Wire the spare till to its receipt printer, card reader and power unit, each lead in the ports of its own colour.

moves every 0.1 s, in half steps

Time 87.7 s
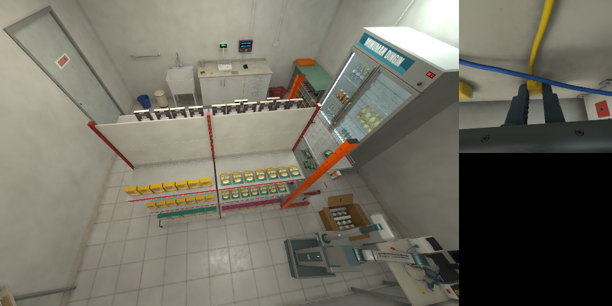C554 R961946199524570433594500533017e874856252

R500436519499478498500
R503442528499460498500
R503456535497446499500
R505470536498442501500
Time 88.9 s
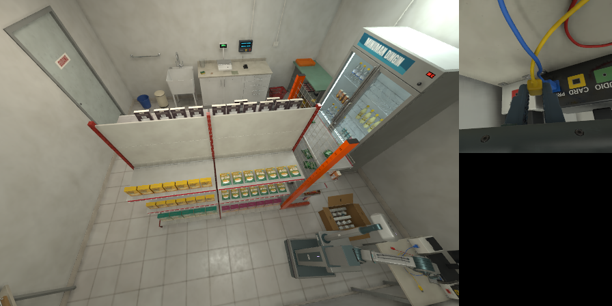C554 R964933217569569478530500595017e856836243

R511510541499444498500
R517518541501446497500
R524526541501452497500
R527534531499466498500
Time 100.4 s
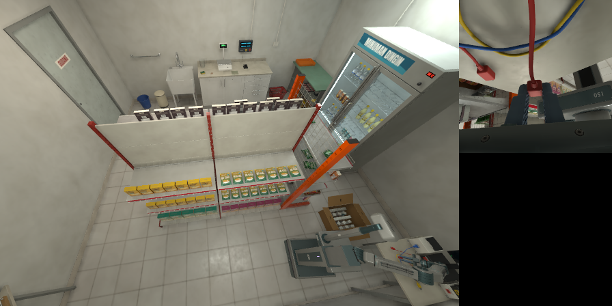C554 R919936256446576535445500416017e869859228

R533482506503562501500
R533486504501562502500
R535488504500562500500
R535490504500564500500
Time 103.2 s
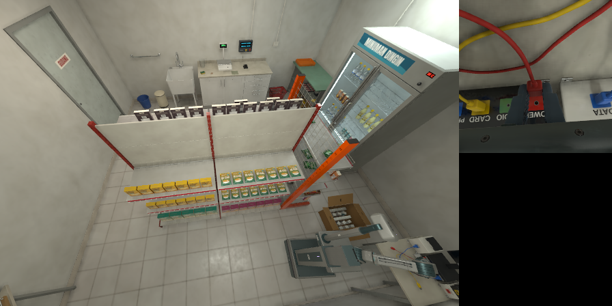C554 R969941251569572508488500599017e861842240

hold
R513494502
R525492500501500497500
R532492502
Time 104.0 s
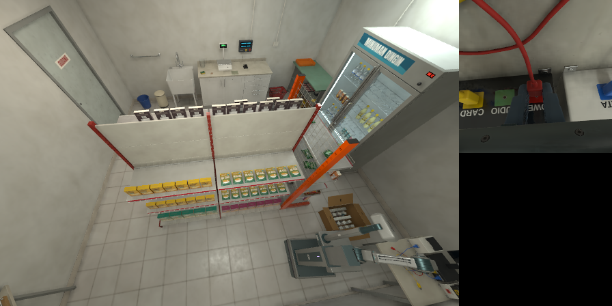C554 R976940252570571509487500599017e865844246

hold
hold
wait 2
R502500499
R506500498
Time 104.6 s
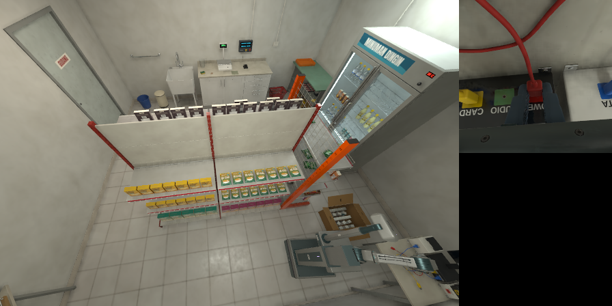C554 R977940252570571509487500599017e865845247

R510500499
R513500500
R511500503e508506525
R515498500e507506523
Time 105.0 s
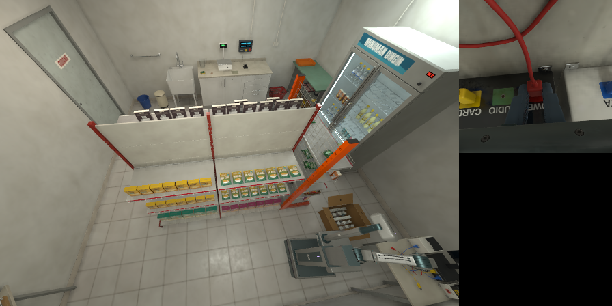C554 R978940252570571509487500599017e866846249

R517498501e509508516
R519498500e509510510
R521498502e509510508
R525498500e511512507
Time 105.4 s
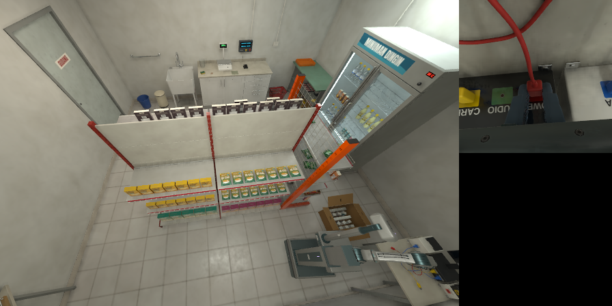C554 R979940252569572509487500599017e867847253

R530500501e513514506
R530500501e512516505
R502500499500500500500
R502500499499500498500
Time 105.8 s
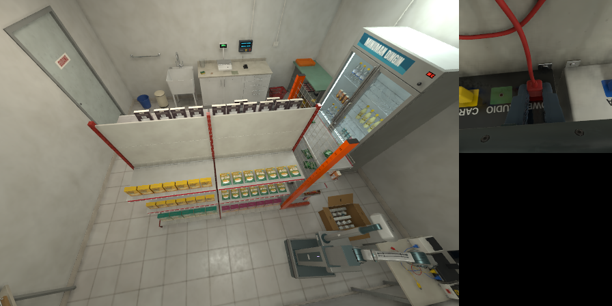C554 R980940252569572509487500599017e868847255

hold
hold
hold
hold
R504498499499502498500
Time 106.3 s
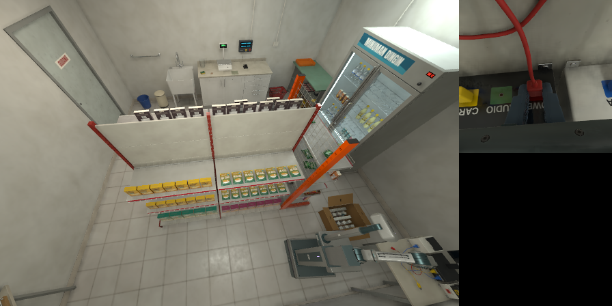C554 R980940252569572509487500599017e868847253

hold
hold
R499498498
R497498499501500497500
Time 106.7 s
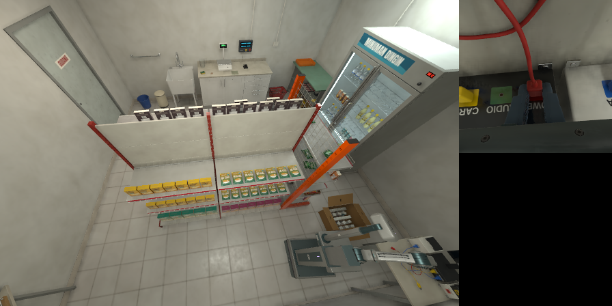C554 R980940252569571509487500599017e868847253

R496498499
hold
hold
R498498501
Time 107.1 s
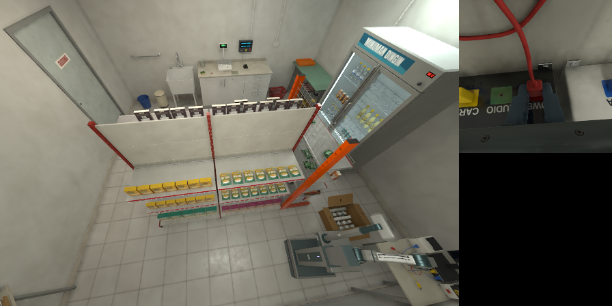C554 R980940252570571509488500599017e867847251

hold
hold
hold
R500500500
hold
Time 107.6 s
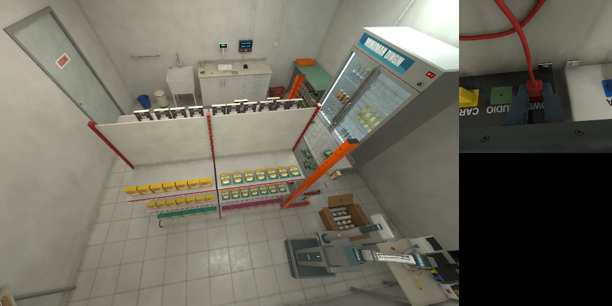C554 R980940252570571509488500599017e867847251

hold
hold
R500500500500500500517
hold
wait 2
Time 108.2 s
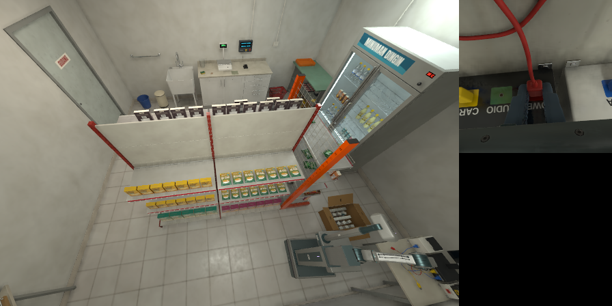C554 R980940252570571509487500599031e867847251

hold
R489484499500498500500
R473462500500494500500
R458448507498480501500
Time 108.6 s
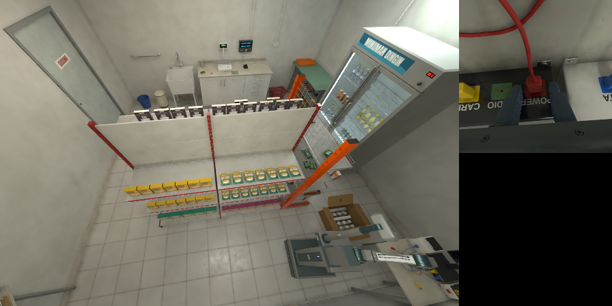C554 R978937252570571510486500599034e865844251

R452452515498460501500
R454464521501444502500
R456472520501436502500
R457480522499434503500
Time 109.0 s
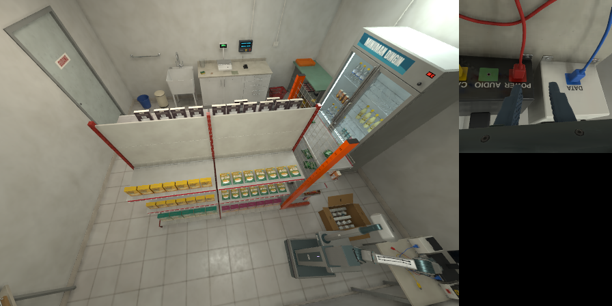C554 R969929256562572532454500589034e858839242

R459486522499434503500
R458490520501434502500
R459492517501434502500e517524480
R460494519499434503500
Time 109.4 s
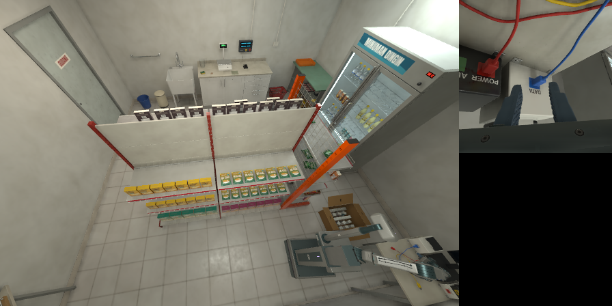C554 R961927260541573555420500560034e859842236

R462496519498434501500
R461498517498436501500
R460498513498436501500
R460498513498436501500
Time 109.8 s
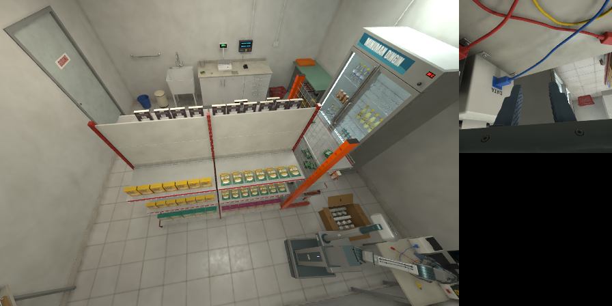C554 R953926263513574566402501519034e864848234

R460500513498434501500
R461502510498436501500
R461504510498436501500
R461506510500436500500
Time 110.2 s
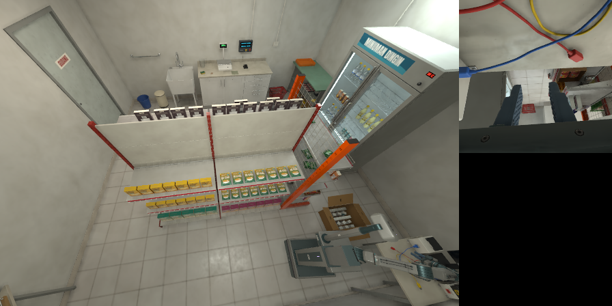C554 R945926266483575564403501474034e870856236

R461508510500436500500
R461512508498436501500
R461514508497436499500
R461518508499440498500
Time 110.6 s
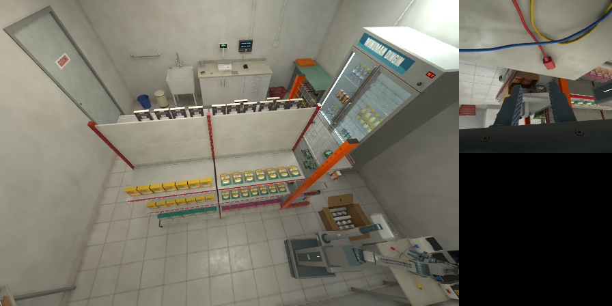C554 R937929268458576549424500435034e876863241

R463522510500446500500
R468528510500460500500
R474536510500478500500
R481530506500492500500
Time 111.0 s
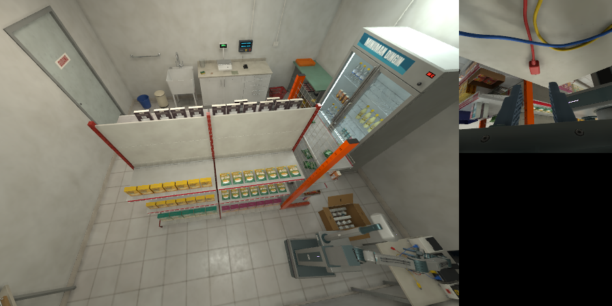C554 R931934270446576535446501416034e877865245

hold
hold
hold
R500500500
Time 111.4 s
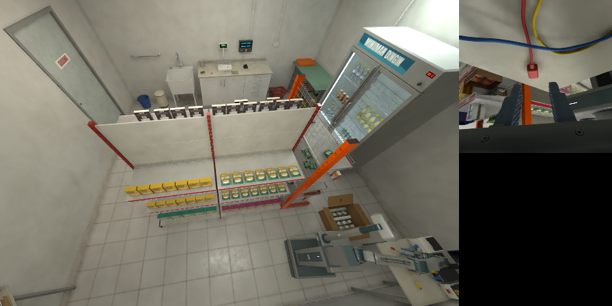C554 R930936270446576535447501416034e877865245

R497504503
R482520516
R469536527497500499500e491478511
R465544528e492480513
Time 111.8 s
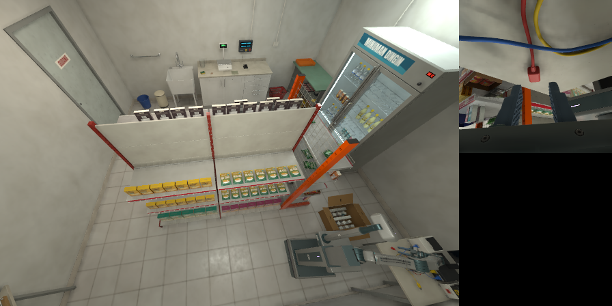C554 R926941274446577534446500416034e876862245

R471544522
R481536512
R488528508
R496516506
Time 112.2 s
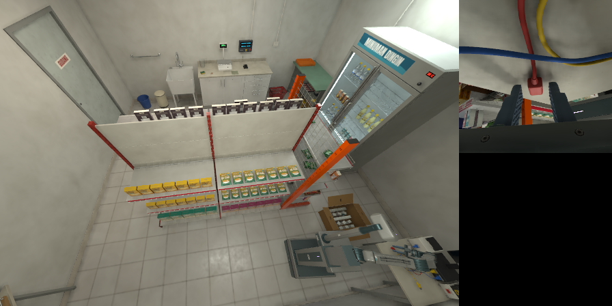C554 R922948276446577534446500416034e876861246

R499506503
R500500500500498500466
hold
R500500500500500500500
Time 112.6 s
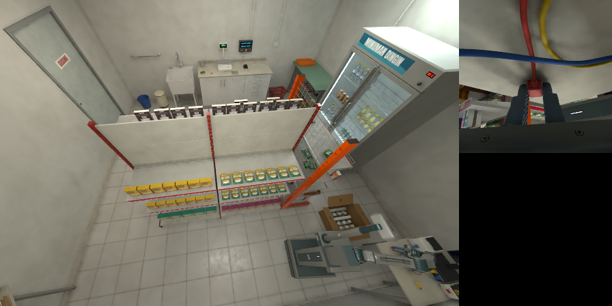C554 R922948276446577534447500415017e876862246

hold
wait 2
R505476490500502500500
R511452475500508500500
R523440455500528500500
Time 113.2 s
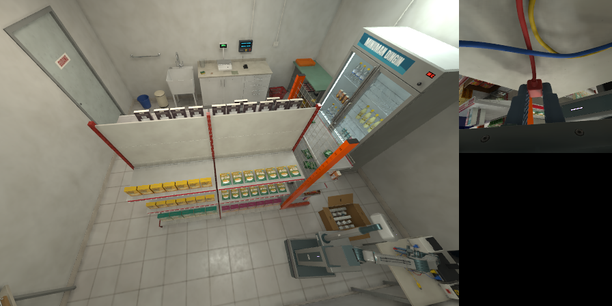C554 R923942273447577536444500417017e875860245

R533450439500548500500
R541462430500560500500
R541474430500564500500
R542482434500566500500
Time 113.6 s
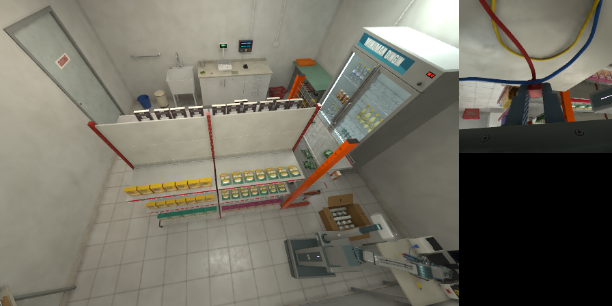C554 R931935260466577554415500447017e870857236

R542486434500566500500
R542488434500566500500
R542492434500566500500
R542494434498566501500
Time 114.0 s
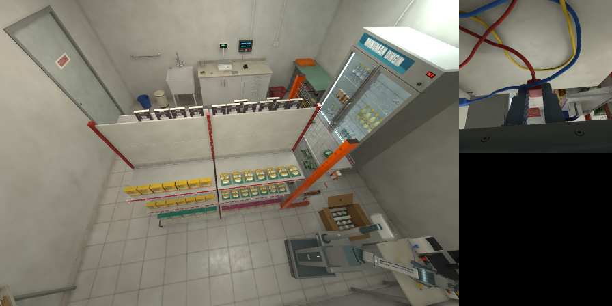C554 R940933247493577564400500490017e865853228

R542496434498566501500
R543496432497566499500
R543498432499566498500
R544500429500566500500
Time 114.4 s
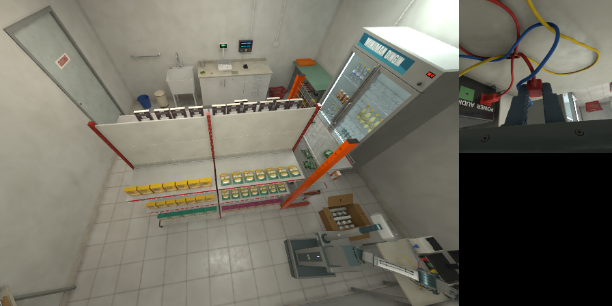C554 R948932233522577560406500535017e860850223

R544502429498566501500
R546502427498566501500e491484505
R545504425497566499500
R547508424498566501500
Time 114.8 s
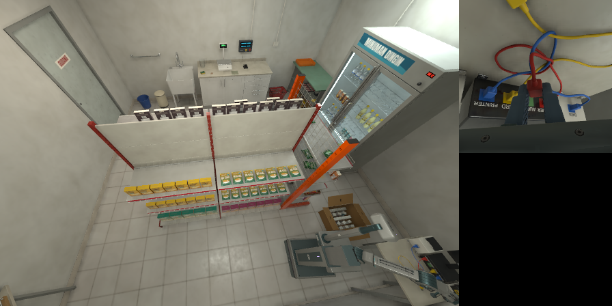C554 R957933218546577543432500573017e858847223

R546510422498566501500
R548512421500566500500
R552516418498564501500
R555524422498558501500
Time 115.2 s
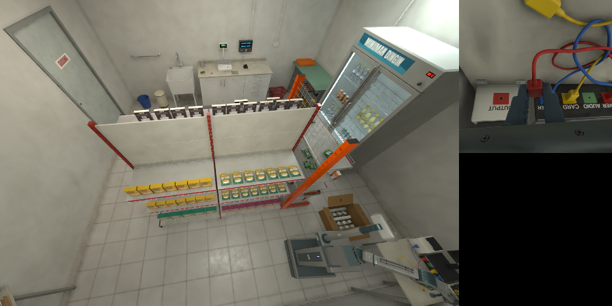C554 R967936201560578519470499596017e860849225

R553528430498546501500
R547532451499528498500
R539530471499512498500
R522520489
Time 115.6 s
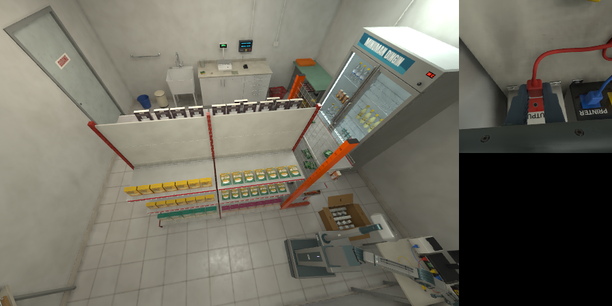C554 R976942193563577508487500599017e868858226

hold
R500498500498500501500
hold
hold
